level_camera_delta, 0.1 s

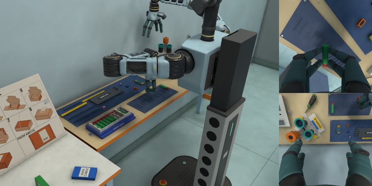R 102 584 1742, 0 100 0, -66 0 -75, 112, tips 19 -66 131, 19 66 131, -19 66 131, -19 -66 131. L 93 829 1456, 7 99 9, -5 -9 99, 12, tips 18 13 131, 19 -15 131, -19 -14 131, -19 14 130. Base. Camera 901, 2 51 86, 100 -3 0

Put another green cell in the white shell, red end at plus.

R500500500500500500500 L461500455499440488488t500492497i500512495m500511496r500489496 B500500500
